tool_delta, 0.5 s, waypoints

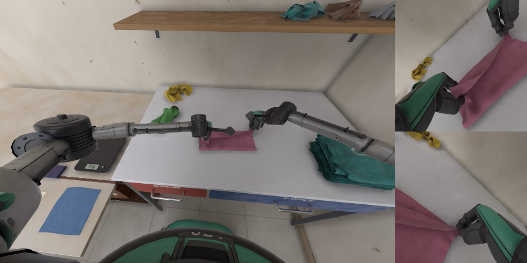R 273 499 441, 0 100 0, -1 0 100, 0, tips 14 49 121, 21 56 126, 4 54 125, -13 48 122, -27 50 109. L 38 503 380, 1 100 -1, -18 -1 -98, 0, tips 14 -47 121, 19 -56 125, 4 -55 124, -13 -51 122, -27 -54 109. Base. Head 6 46. Camera 1353, -1 76 65, 100 1 0

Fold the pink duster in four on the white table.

R499500504499500501500t504520489i498481492m500493497r500500500 L500500500501500500500t505480489i501516493m500506497r500500500l500499500 B500500500
